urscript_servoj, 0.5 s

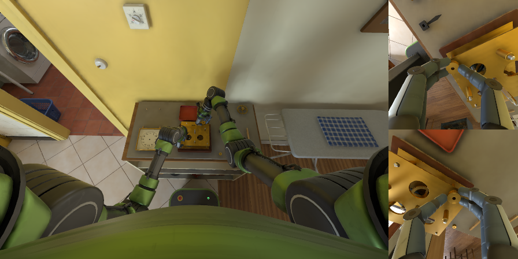R joints -11 26 62 36 -104 70, 573 -58 118, 0 -1 -100, 58 -82 1, 21, tips 0 -20 144, 12 18 146, -12 18 146. L joints -20 -10 108 10 -59 164, 437 76 117, 0 0 -100, 84 -55 0, 14, tips 0 17 144, 12 -13 146, -12 -15 146. Torso joints 817. Base. Head 0 63. Camera 97 1 953, 45 0 -89, 0 -100 0
servoj([-0.1999, 0.4584, 1.0868, 0.6370, -1.8078, 1.2279]) # right
rq_move(213) # right
set_thumb([0.000, -0.020, 0.144]) # right
set_index([0.012, 0.018, 0.146]) # right
set_middle([-0.012, 0.018, 0.146]) # right
servoj([-0.3456, -0.1805, 1.8818, 0.1761, -1.0230, 2.8702]) # left
rq_move(227) # left
set_thumb([0.000, 0.017, 0.144]) # left
set_index([0.012, -0.013, 0.146]) # left
set_middle([-0.012, -0.015, 0.146]) # left
set_torso([0.817])
set_base([0.000, 0.000, 0.0000])
set_head([0.0008, 1.0988])

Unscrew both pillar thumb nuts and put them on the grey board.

servoj([-0.2245, 0.2300, 1.4229, 0.5108, -1.1727, 2.2722]) # right
rq_move(223) # right
set_thumb([0.000, -0.017, 0.146]) # right
set_index([0.012, 0.016, 0.146]) # right
set_middle([-0.012, 0.015, 0.146]) # right
servoj([-0.3470, -0.1783, 1.8821, 0.1749, -1.0243, 2.8682]) # left
rq_move(254) # left
set_thumb([0.000, 0.000, 0.136]) # left
set_index([0.012, 0.003, 0.138]) # left
set_middle([-0.012, 0.001, 0.139]) # left
set_base([0.000, 0.000, 0.0003])
